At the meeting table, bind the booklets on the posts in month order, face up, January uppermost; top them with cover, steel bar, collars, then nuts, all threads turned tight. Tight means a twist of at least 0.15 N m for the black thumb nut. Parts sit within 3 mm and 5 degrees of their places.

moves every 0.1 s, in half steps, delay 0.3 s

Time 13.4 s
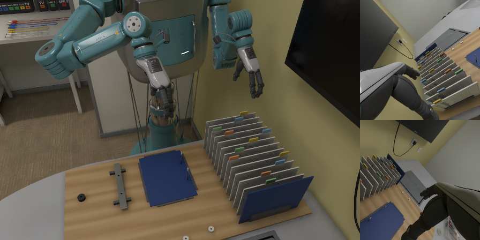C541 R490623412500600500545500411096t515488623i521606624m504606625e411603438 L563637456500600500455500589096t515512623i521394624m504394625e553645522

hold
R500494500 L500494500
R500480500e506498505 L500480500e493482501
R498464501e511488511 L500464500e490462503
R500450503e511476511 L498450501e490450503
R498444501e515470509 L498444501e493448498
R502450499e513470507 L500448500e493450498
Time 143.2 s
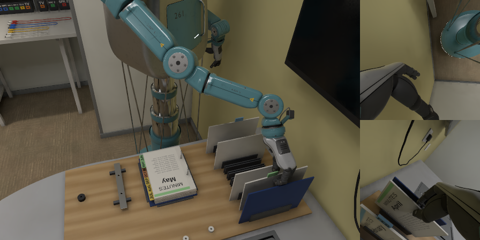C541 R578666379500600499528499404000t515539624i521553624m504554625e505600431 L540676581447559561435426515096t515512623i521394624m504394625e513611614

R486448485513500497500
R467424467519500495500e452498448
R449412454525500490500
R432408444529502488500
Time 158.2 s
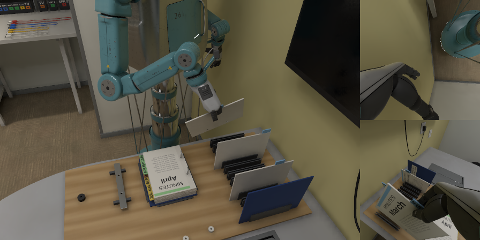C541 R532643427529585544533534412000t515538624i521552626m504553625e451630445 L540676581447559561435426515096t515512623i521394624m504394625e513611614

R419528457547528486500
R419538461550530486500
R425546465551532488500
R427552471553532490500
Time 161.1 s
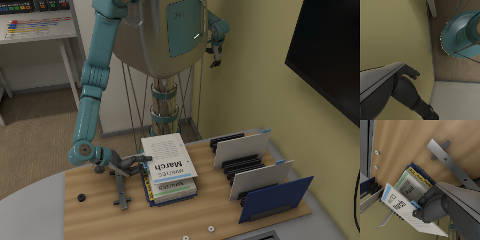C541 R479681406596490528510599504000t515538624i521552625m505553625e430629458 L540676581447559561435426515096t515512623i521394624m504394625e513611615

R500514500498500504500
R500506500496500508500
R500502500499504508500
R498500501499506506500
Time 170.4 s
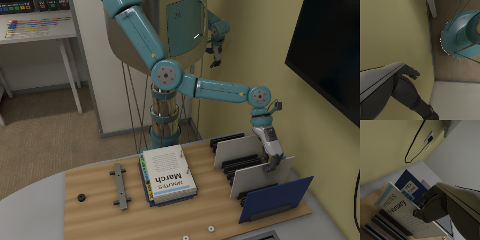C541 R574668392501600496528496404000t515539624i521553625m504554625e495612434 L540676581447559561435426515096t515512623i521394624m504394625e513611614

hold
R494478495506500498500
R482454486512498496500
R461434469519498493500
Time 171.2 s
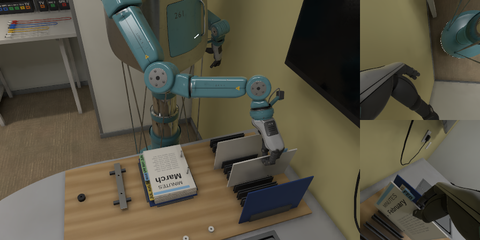C541 R569654388504599510529509405000t515539624i521553625m504553625e491611429 L541676581447559561435426515096t515512623i521394624m504394625e513611614

R403446443533514477500
R398464450533520477500
R396480457536526477500
R398504473538530481500
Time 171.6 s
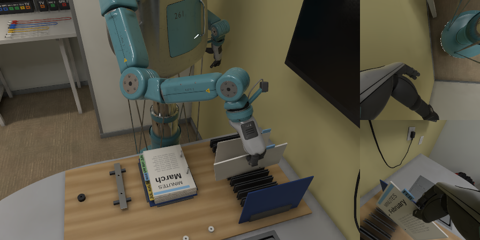C541 R551640377520593531526525407000t515539624i521553625m504553625e475611419 L540676581447559561435426515096t515512623i521394624m504394625e513611615

R402524487542532483500
R407542504543532484500
R413552514545532486500
R418560528545530486500
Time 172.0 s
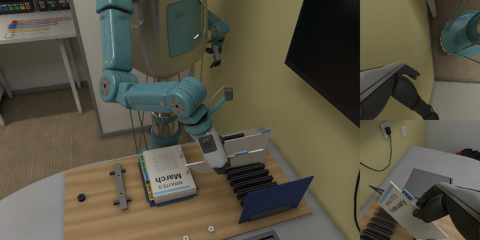C541 R533636370539580546516543411000t515539624i521553625m504553625e460613417 L540676581447559561435426515096t515512623i521394624m504394625e513611615

R423566537545528486500
R426568545545528486500
R427568549546528485500
R430566554546530485500
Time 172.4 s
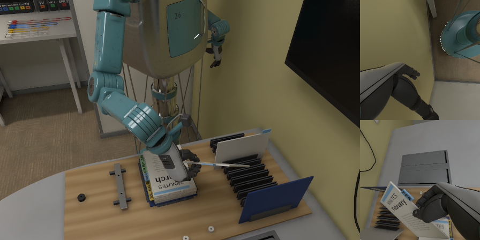C541 R515645373559557557504568427000t515539624i521553625m504553625e448619424 L540676581447559561435426515096t515512623i521394624m504394625e513611615

R433564557546530485500
R432562560546530485500
R435560563545530486500t500514494
R439554562540528487500
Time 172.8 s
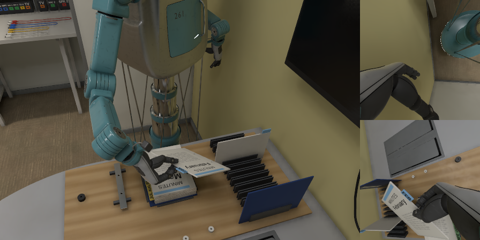C541 R501658384576530557500588453000t515539624i521553625m504553625e440625437 L540676581447559561435426515096t515512623i521394624m504394625e513611615

R447546556536526487500
R457538546530522490500
R468532537524518492500
R478526527518514494500
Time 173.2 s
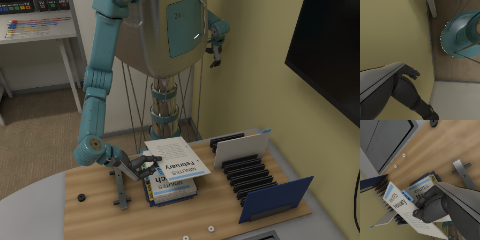C541 R486671397591502542504599486000t515538624i521553625m504553625e434629451 L540676581447559561435426515096t515512623i521394624m504394625e513611615

R483522521512510496500
R491516515506506498500
R496514508504502499500
R498512501
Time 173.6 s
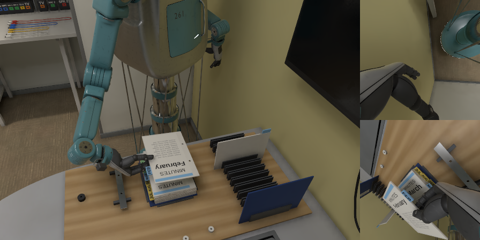C541 R480677404595491530509600501000t515538624i521553625m504553625e433630458 L540676581447559561435426515096t515512623i521394624m504394625e513611615

R499510498
hold
hold
hold
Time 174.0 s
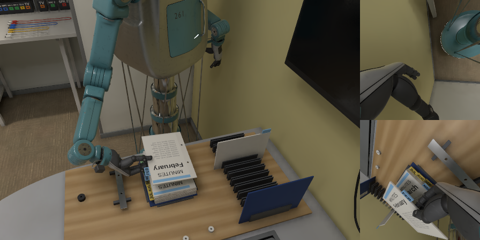C541 R479680405596490528510599504000t515538624i521553625m504553625e433630458 L540676581447559561435426515096t515512623i521394624m504394625e513611615

hold
R501500502500502500500
hold
hold
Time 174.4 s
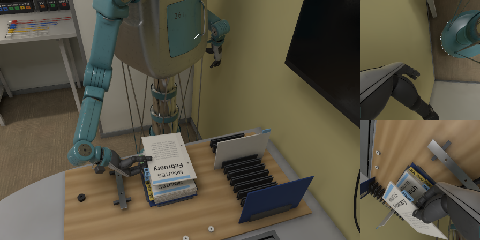C541 R479680405596490528510599504000t515538624i521553625m504553625e433630458 L540676581447559561435426515096t515512623i521394624m504394625e513611615

hold
R500510497493500498500
R500522497488500497500
R500522497490500500500
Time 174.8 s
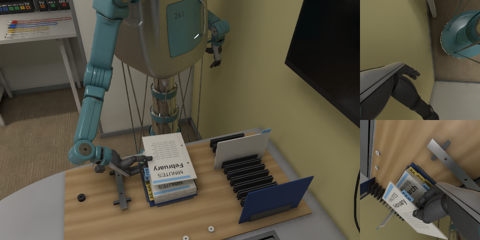C541 R479680405596490527509599504000t515538624i521553625m504553625e433630459 L540676581447559561435426515096t515512623i521394624m504394625e513611615

R502514499495500506500
R502506499496500511500
R501504502499500511500
R501500502499498508500
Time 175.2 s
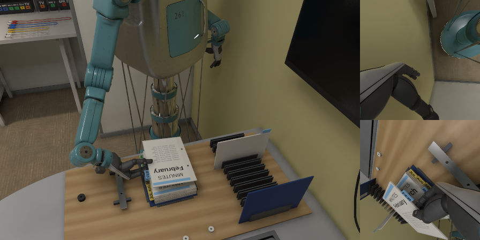C541 R479684405596491528510599498000t515538624i521553625m504553625e434631458 L540676581447559561435426515096t515512623i521394624m504394625e513611615

R500500500499494506500
R499502498500490503500
R500504497498490501500
R500502497498496501500
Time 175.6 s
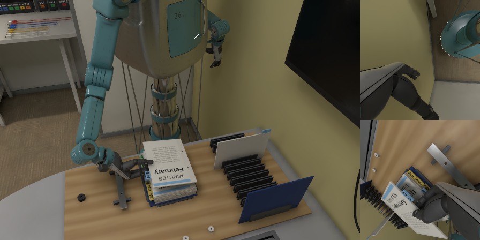C541 R479685405596499529503600496000t515538624i521553625m504553625e433631460 L540676581447559561435426515096t515512623i521394624m504394625e513611615

R500502500498500504500
R501500502499504508500
R502498503497506510500
hold
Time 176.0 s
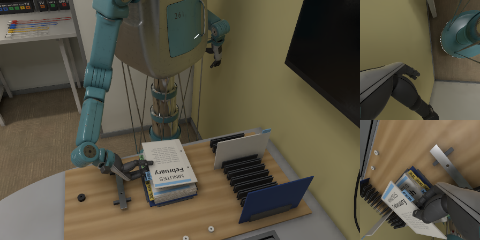C541 R479685405594500533501600495000t515538624i521553625m504553625e433630457 L540676581447559561435426515096t515512623i521394624m504394625e513611615

Rt499514495m501495497
hold
hold
R500502500499500508500
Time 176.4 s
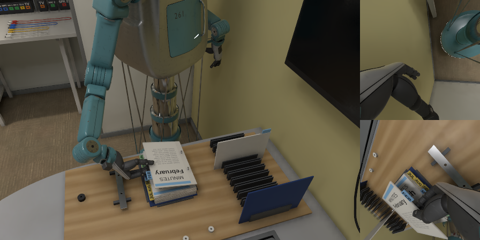C541 R480686405595506531496600494000t515538624i521553625m504553625e433631460 L540676581447559561435426515096t515512623i521394624m504394625e513611615

R500504500495500516500
R501506502493500523500
R501506502492500529500e485494517
R501502502492500529500e474490512
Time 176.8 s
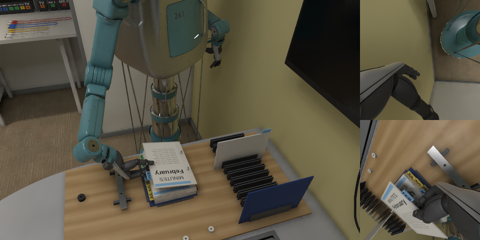C541 R479686405595510531492599493000t515538624i521553625m505553625e432631461 L540676581447559561435426515096t515512623i521394624m504394625e513611615

R502500499492500526500
R500500500493500521500
R500498500495500514500t500511496i500494497m500496498
R500500500498500507500t500504499i500498499m500499499
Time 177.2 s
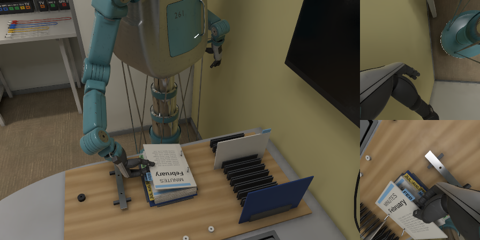C541 R480688405591530529473595487000t514539624i521553625m505553625e429630464 L540676581447559561435426515096t515512623i521394624m504394625e513611614

Rt500499500i500501500m500501500
Rt500498500m500501500
Rt500498500i500501500m500501500
R500498500t500497500i500502500m500502500
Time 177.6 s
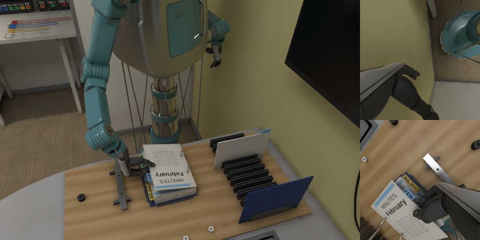C541 R480688405588539528464592485000t515539624i521554625m505554625e428629465 L540676581447559561435426515096t515512623i521394624m504394625e513611614

Rt500497500i500503500m500503500
Rt500498500
hold
hold
hold
